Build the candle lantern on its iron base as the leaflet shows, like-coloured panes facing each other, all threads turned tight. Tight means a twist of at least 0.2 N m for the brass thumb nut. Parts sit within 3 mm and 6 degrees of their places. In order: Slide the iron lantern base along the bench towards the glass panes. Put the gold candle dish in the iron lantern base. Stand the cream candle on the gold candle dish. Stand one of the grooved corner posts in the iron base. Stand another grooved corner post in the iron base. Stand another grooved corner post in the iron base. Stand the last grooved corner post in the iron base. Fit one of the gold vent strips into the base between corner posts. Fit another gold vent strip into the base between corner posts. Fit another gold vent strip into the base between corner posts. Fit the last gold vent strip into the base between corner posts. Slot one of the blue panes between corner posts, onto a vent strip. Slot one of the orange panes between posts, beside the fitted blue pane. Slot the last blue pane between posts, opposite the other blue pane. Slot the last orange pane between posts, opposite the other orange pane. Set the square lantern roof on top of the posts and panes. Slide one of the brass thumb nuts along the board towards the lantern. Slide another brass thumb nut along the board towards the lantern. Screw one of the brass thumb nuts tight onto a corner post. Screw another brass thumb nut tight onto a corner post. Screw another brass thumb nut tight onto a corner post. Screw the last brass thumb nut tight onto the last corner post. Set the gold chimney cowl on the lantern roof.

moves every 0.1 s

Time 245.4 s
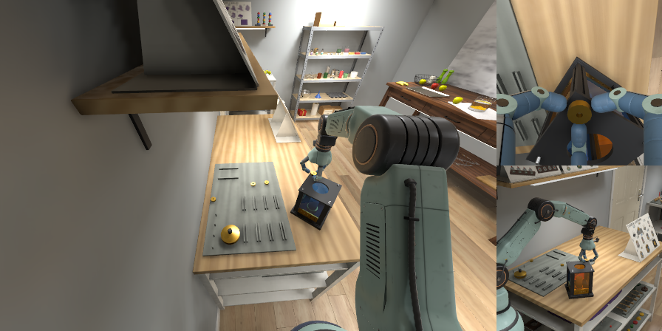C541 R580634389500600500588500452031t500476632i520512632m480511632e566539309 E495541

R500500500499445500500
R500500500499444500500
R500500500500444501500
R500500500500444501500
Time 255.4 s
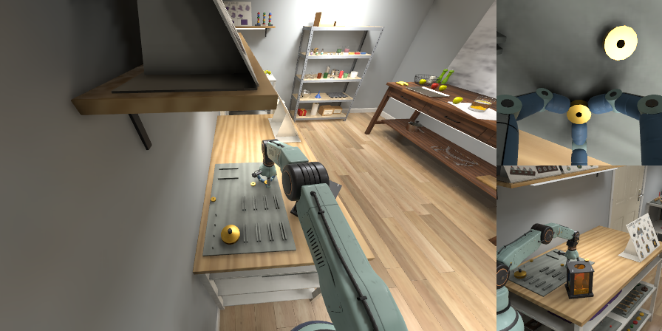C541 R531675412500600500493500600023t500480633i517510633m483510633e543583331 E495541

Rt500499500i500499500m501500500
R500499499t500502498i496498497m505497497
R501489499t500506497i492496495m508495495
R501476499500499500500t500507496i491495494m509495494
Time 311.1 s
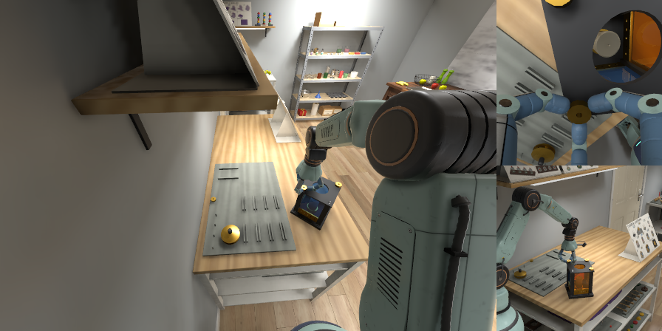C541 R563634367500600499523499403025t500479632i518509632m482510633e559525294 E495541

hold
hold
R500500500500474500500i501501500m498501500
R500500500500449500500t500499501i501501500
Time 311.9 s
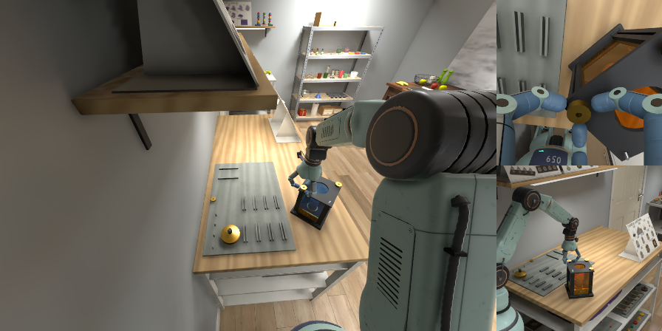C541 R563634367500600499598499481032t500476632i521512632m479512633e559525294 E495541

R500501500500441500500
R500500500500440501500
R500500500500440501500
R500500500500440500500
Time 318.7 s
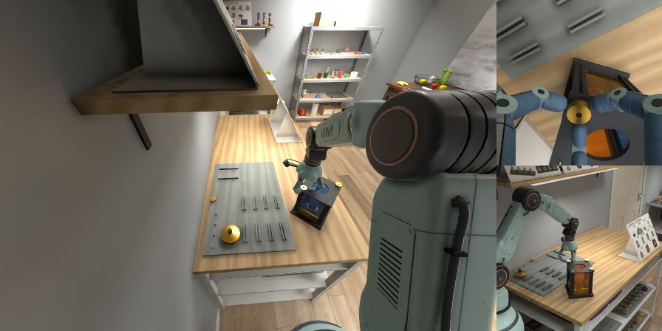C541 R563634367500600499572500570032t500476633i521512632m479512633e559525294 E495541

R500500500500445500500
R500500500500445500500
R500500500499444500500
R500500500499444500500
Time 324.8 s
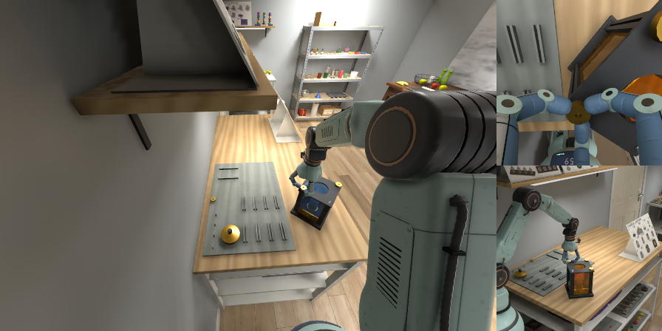C541 R563634367501600498588499453019t500482631i516506632m487512632e559525294 E495541

R499497500501501500500t500498500i502500500m498501500
R499496500501500500500t500496499i503502499m496501499
R497490500500497500500t500494500i504505499m493501499
R492484501500492500500t500498500i501503499m497498499
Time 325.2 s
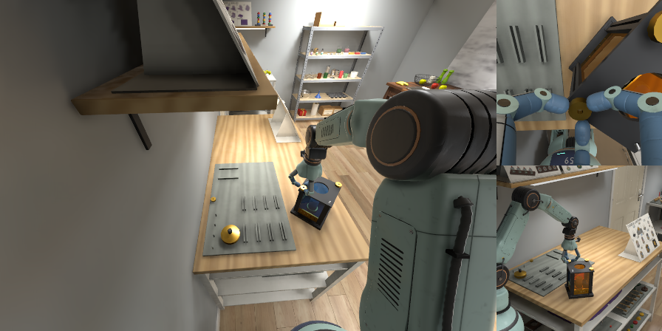C541 R562632367500600499589499454027t500478631i519507631m483514632e558525293 E495541

R480488503500480501500t500495501i504505501m494501501
R468497505500468501500i503504501m496500501
R462504506500461501500
R461506507500460501500m498500500
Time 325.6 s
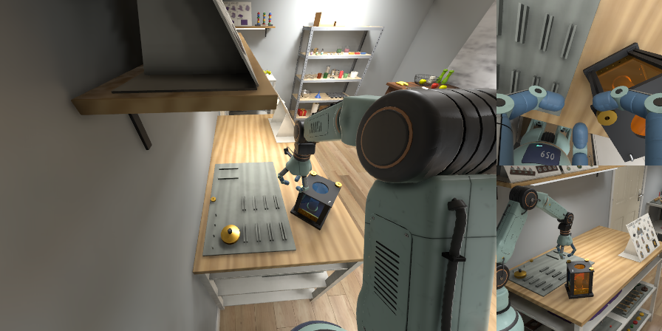C541 R550630369500600499600500495037t500473632i523512632m478514633e554525293 E495541

R461507507500461501500
R461509506500461501500
R462509506501461501500
R462509506501460502500
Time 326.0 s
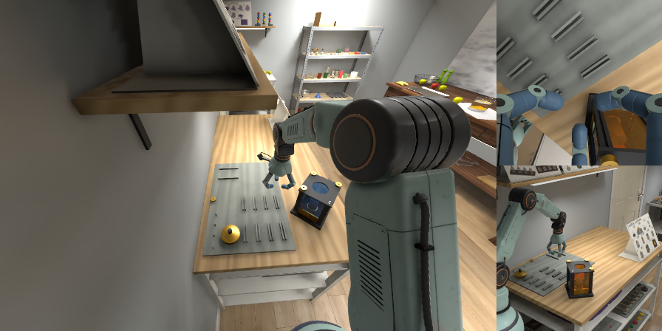C541 R533633372499600499586501552038t500473632i523513632m477514633e547528297 E495541

R461509506501460502500
R462511506500461501500
R462511506501461501500
R461511506501460502500
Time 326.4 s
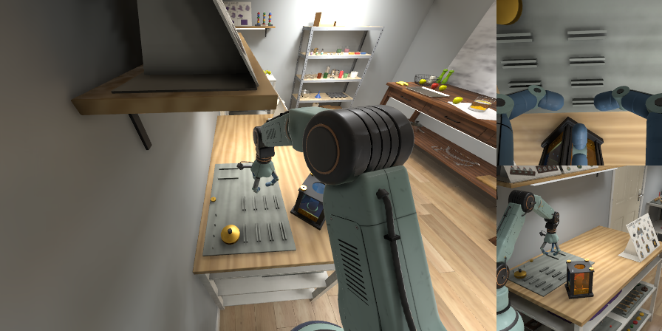C541 R516638374498600499541502591038t500473632i523513632m477514633e540533302 E495541

R462511506501461502500
R462512506501460501500
R462512506502461501500
R462512506502461501500
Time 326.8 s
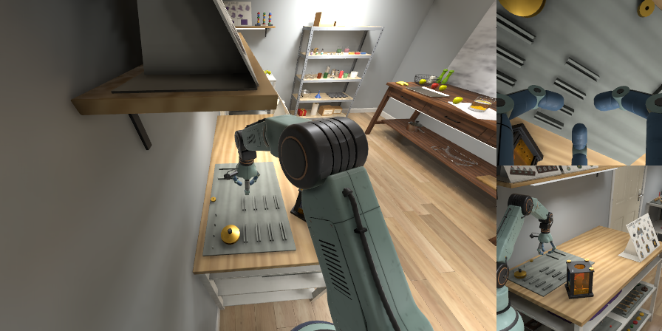C541 R500643377497600499483501599038t500473632i523513632m477514633e532540306 E495541

R462513506502460501500
R462513507501461502500
R461514507501461502500
R461515506502461501500
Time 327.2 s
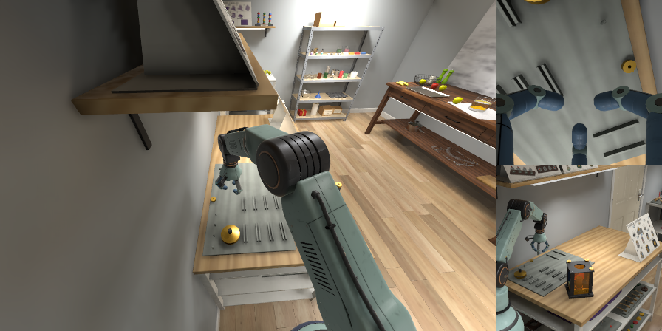C541 R483648380496600498431498572038t500473632i523513632m477514633e523550310 E495541

R461516506503460501500
R462517506503460502500
R463519506502461502500
R466521506502465501500
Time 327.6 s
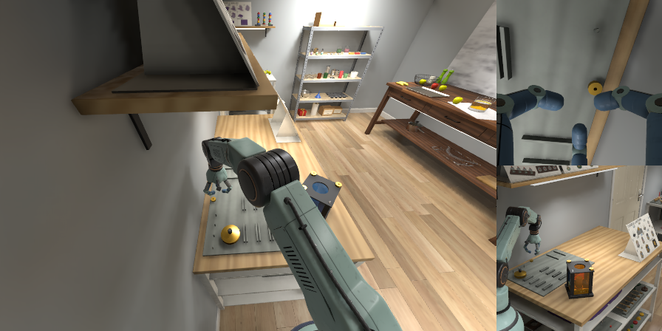C541 R466656382495600499402495520038t500473632i523513632m477514633e514563314 E495541

R476521504502475501500
R486518502502486501500
R494510501501494501500
hold
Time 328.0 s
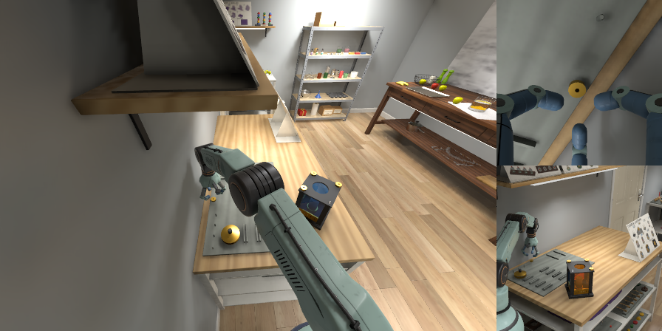C541 R459663383494600499400494495038t500473632i523513632m477514633e509573316 E495541

hold
hold
R501507499500500500500
R503515498t500506500i496498500m504497500
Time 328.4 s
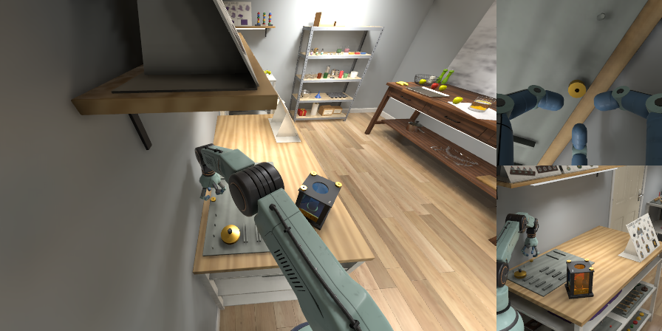C541 R459664383494600499400494495038t500473632i523513632m477514633e509573316 E495541

R502521499
R501522500i496498500m504497500
R500520500t500503500i496498500m504497500
R500515500t500502500i496498500m504498500
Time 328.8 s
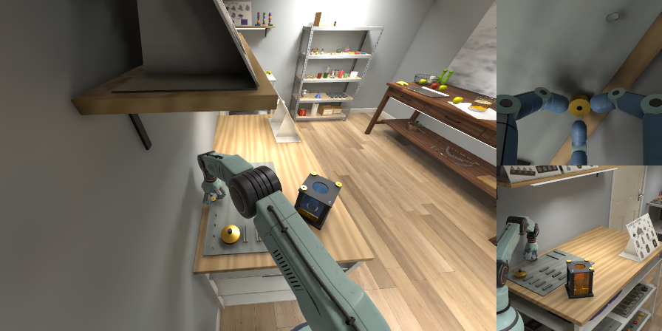C541 R460673383494600499400494495027t500479633i519511632m481511633e509577317 E495541

R500509500t500503500i496498500m505498500
Rt500503500i500500501m501500500
Rt500499500i499500500
R501499499t500502498i495497497m505497497
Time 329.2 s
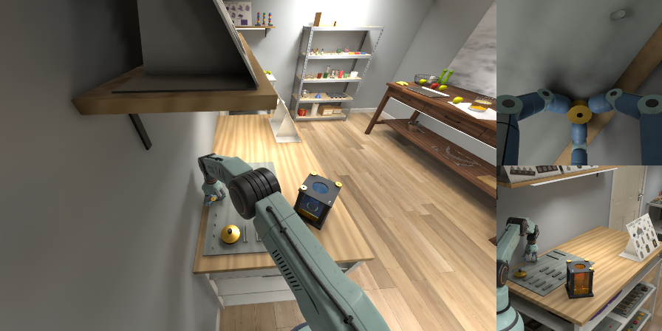C541 R460675383494600499400494495024t500481633i518510633m483510633e508578317 E495541

R501489499500499500500t500504497i491495494m509494494
R505478499500498500500t500507495i489493492m512493492
R520471495500495500500t500507496i490494493
R536469490500491500500i490495494m510495494
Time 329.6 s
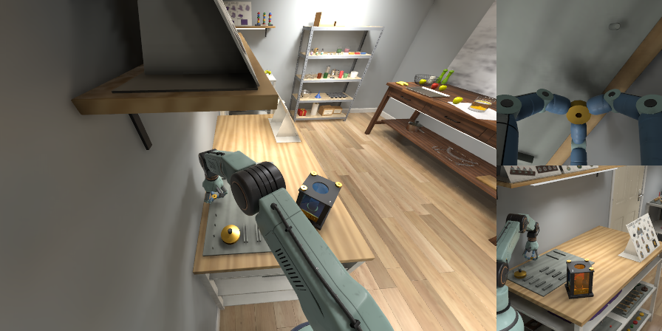C541 R464668382494600499401494491020t500481632i516509631m485508632e511570316 E495541

R548469487500488500500
R552471486500487499500
R554473485499487499500
R554474485499486499500
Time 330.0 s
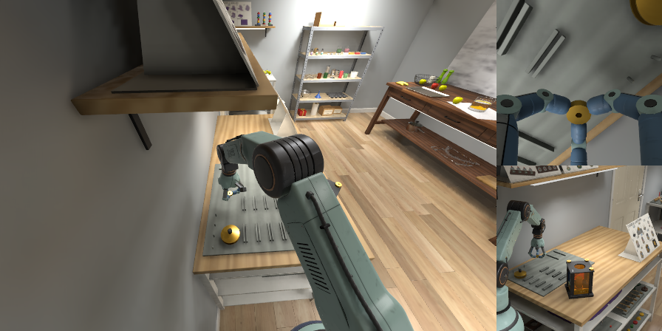C541 R485655376494600499404494472020t500481632i516509631m485508632e524548310 E495541

R554475485499486499500
R555475485499486499500
R555476485499486499500
R556477485499486499500
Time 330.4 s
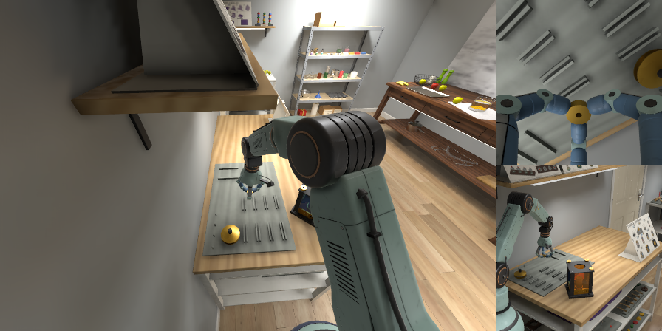C541 R509644369495600498412494453020t500481632i516509631m485508632e537534302 E495541

R557477485499486499500
R557478485500485499500
R556479485500485499500
R557480485499486499500
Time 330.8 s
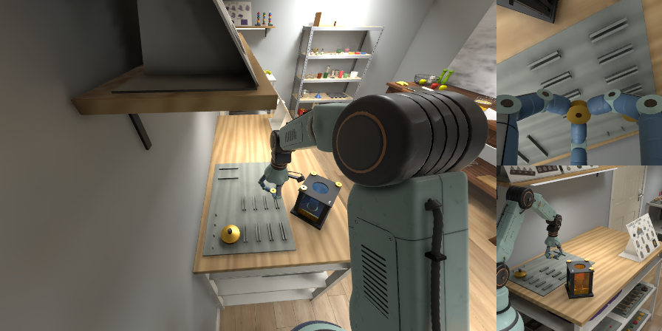C541 R533635363495600497424495435020t500481632i516509631m485508632e549525292 E495541

R557481485499486499500
R558483485499485499500
R559485484499485499500
R558488485499486500500
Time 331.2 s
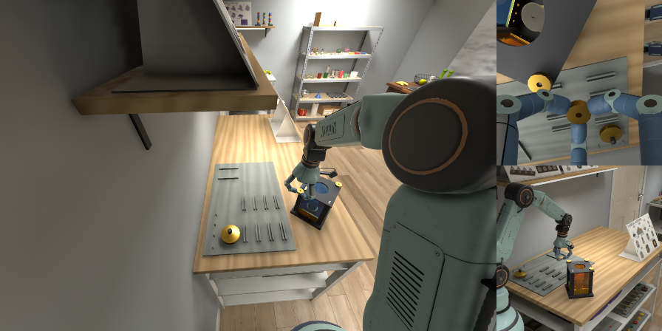C541 R558627356496600496440494420020t500481632i516509631m485508632e558519284 E495541

R555493485499487500500
R549499487499488499500
R535506491500491499500i491494495
R521512495500494499500
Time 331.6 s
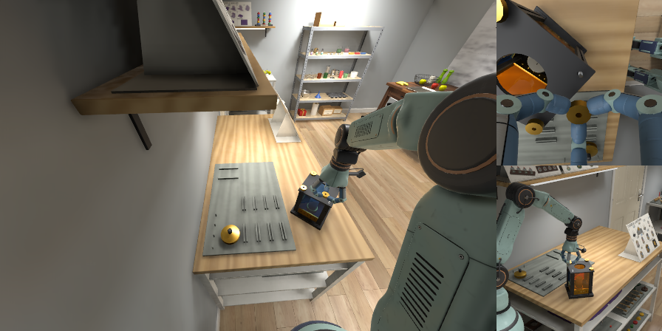C541 R578626350497600495454494411020t500481632i516509631m485508632e564518281 E495541

R509509498
R503503500500499499500
hold
hold
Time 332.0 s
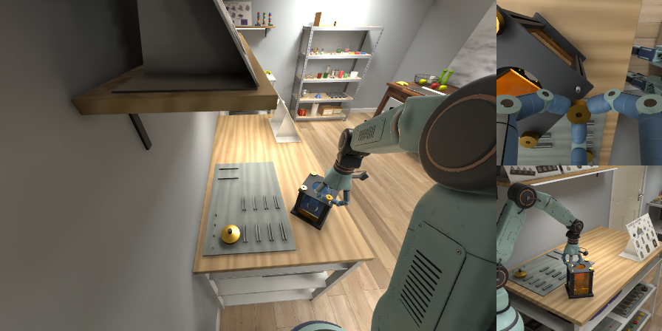C541 R581629350498600494457494410020t500481632i516508632m485508632e565519282 E495541

R504502500502500499500
R507505501503500498500
R507506500503500498500
R505506500503500499500t500507496i490495494m508495495
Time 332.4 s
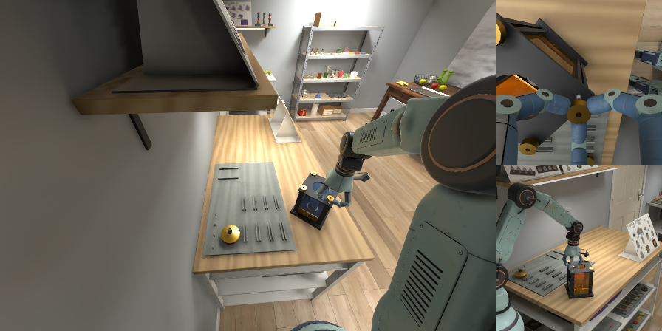C541 R583631350500600498457498410020t500481632i516508632m485508632e565519282 E495541

R503505500
R501505500
R500505500
R500505500500504500500
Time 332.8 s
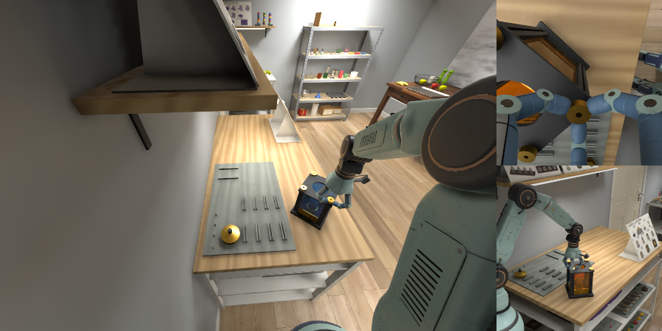C541 R584633350500600499457499410020t500481632i516509632m485508632e565519282 E495541

R500503500500525500500
R500501500500548500500
R500501500500558500500
R500501500500560499500
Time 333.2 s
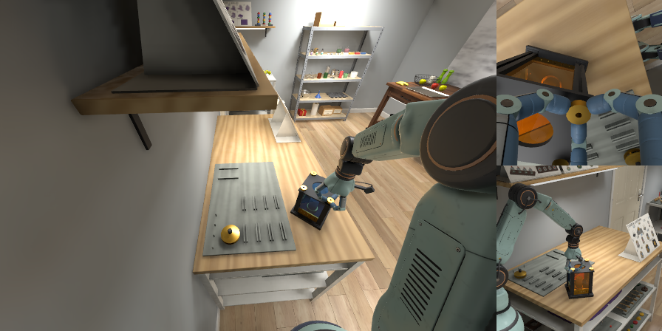C541 R584634350499600499414499450020t500481632i516508632m485508632e565519283 E495541

R500501500500559499500
R500501500500560500500
R500500500500559500500
R500500499500560500500
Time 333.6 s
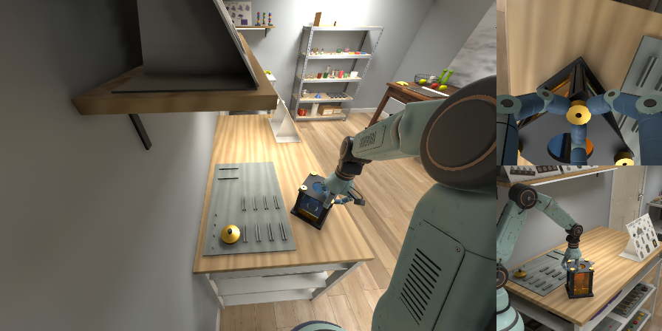C541 R584634350500600499406500535020t500481632i516508631m485508632e565519283 E495541

R499501499500561500500
R499501499500561500500
R499500499500561500500
R499500499500559500500
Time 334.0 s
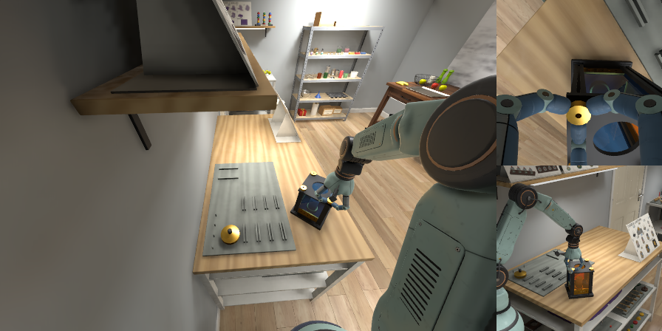C541 R584634350500600499470501595020t500481632i515509631m484508632e565519283 E495541

R499500499500560500500
R499500499500560500500
R499500499500560500500
R499500499500559500500
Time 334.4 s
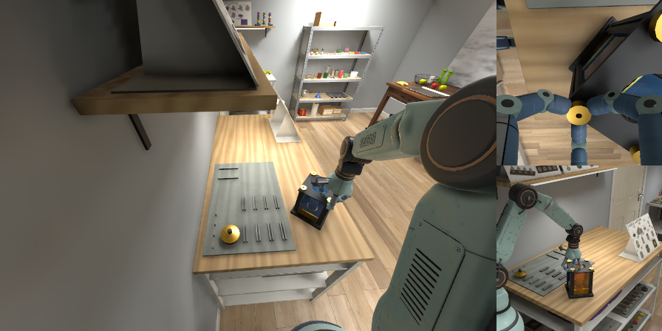C541 R584634350500600499556501583020t500481632i515509631m484509632e565519283 E495541

R499500500500559500500
R499500500500560500500
R499500500500561500500
R498500500500561499500
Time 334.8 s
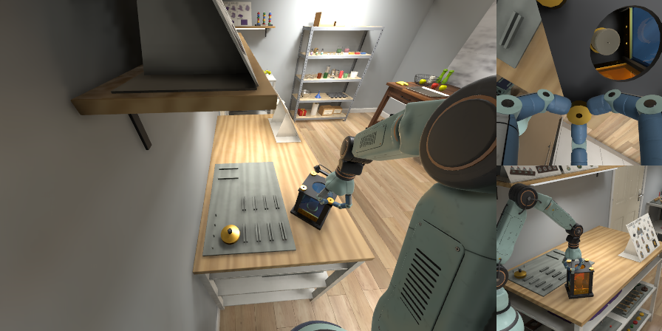C541 R584634350500600499600501508020t500481632i516509632m484509632e565519283 E495541

R498500500500560499500
R499500500500560500500
R499500500500559500500
R499500500500559500500
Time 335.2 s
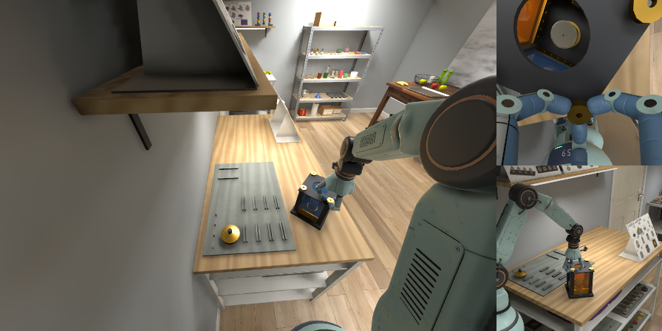C541 R584634350500600499568499427020t500482632i516509632m485509632e565519283 E495541

R499500500500560499500
R499500500500556499500
R499500500500535500500
R499500500500513500500
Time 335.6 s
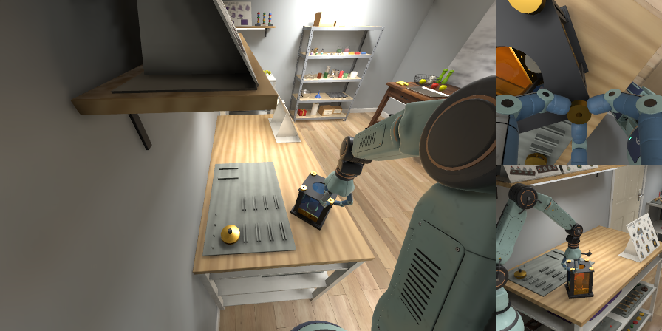C541 R584634350500600499500499400020t500481632i516509632m485509632e565519283 E495541

hold
hold
R499500500500498500500t500505497i492495496m506496497
R499500500500492500500t500502499i497498499m502499499
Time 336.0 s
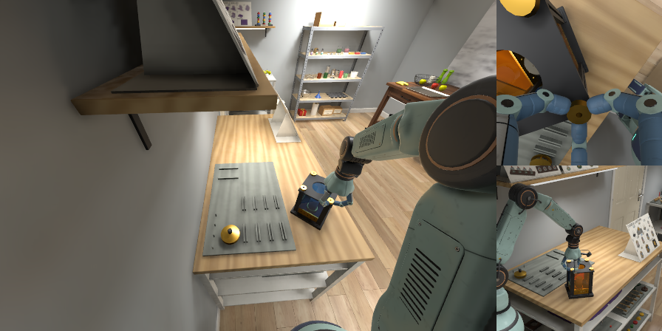C541 R584634350500600499499499400020t500481632i516509632m485509632e565519283 E495541

R500500501500472500500t500499500i501500500m499501500
R499500501500452500500t500497500i503501500m497502500
R499501500500442501500t500496500i503502500m497502500
R500501500500440501500
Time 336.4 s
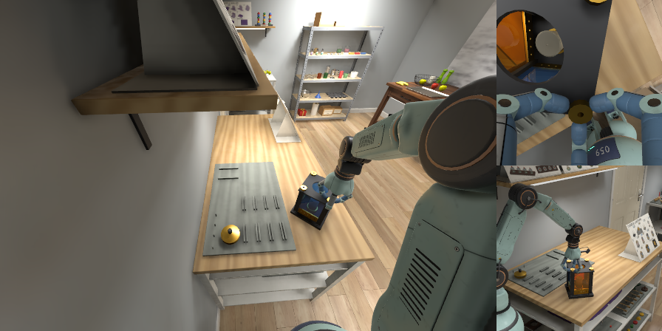C541 R584634350500600499556499417027t500478632i519511633m483510632e565519283 E495541

R501500501500440501500i501500499
R501499501501440500500m498501500
R501499500501439500500i501501500
R500500500500440500500
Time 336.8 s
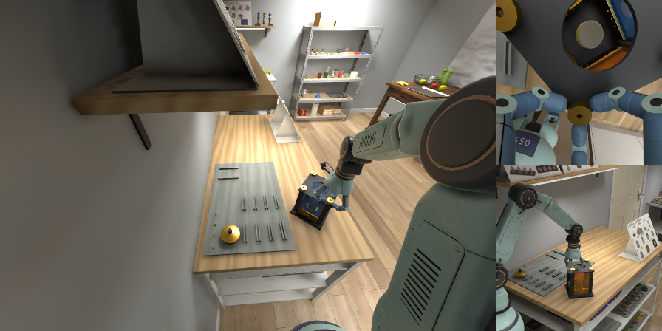C541 R584634350500600500600500493030t500476632i520511632m480511632e565519283 E495541

R500500500500441501500
R500500501500440501500
R501500500500440500500
R500500500500440500500
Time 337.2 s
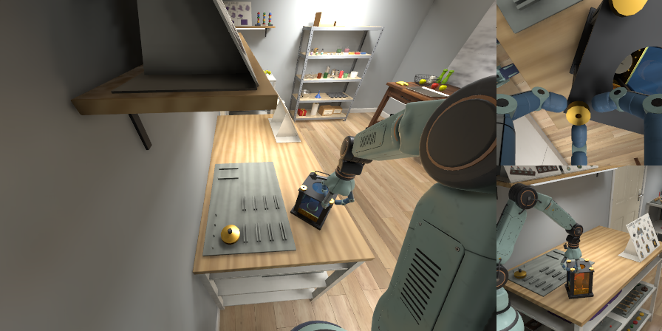C541 R584634350500600499567501574031t500476632i521512632m480511632e565519283 E495541

R500500500500440500500
R500500500500441500500
R500500500500441500500
R500500500500440500500
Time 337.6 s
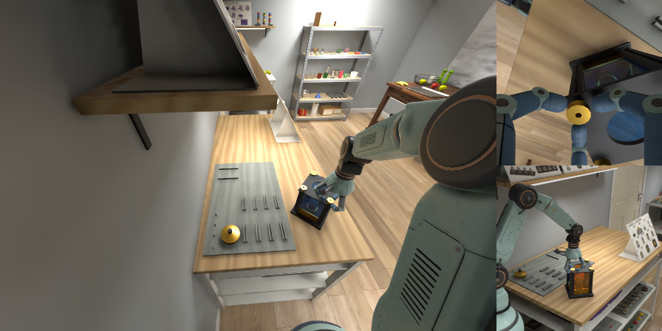C541 R584634350500600500484500599031t500476632i521512632m480511632e565519283 E495541

R500500500500441500500
R500500500500440500500
R500500500500440500500
R500500500500441500500
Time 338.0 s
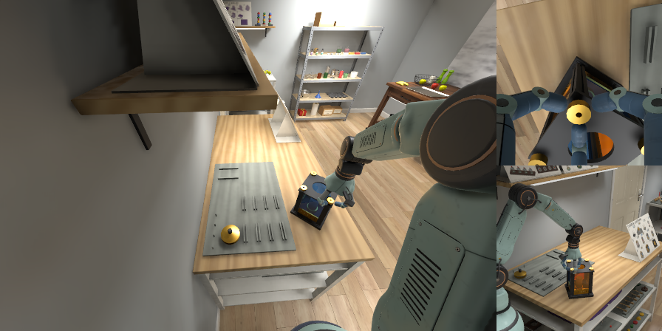C541 R584634350500600500413500549031t500476632i521512632m480511632e565519283 E495541

R500500500500441500500
R500500500500441500500
R500500500500440500500
R500500500500440500500t500505501i496498501m504498501
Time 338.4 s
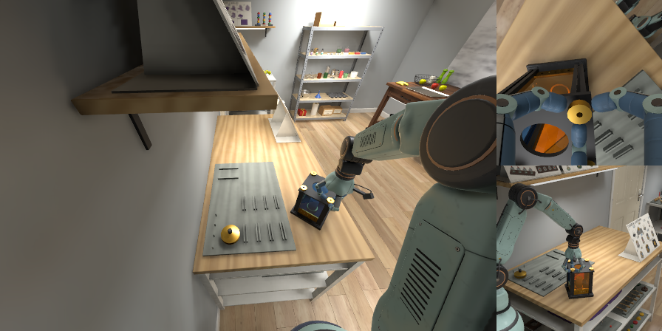C541 R584634350500600499407499462031t500476632i521512632m480511632e566519283 E495541

R500500500500441500500
R500500500500444500500t500505500i496498500m504498500
R500500500500465500500t500504500i495497500m505497500
R500500500500487500500t500499499i499499499m501499499
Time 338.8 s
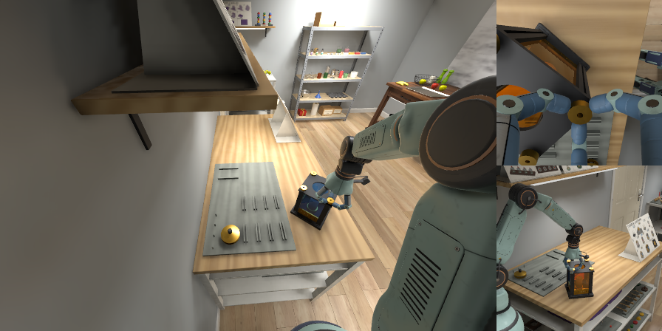C541 R584634350500600499457499410023t500481633i517511633m483509633e565519283 E495541

Rt500502498i495496497m505497497
Rt500505496i491494493m509496493
R500500500500505500500t500507495i489493492m512495492
R500500500500525500500m511495493
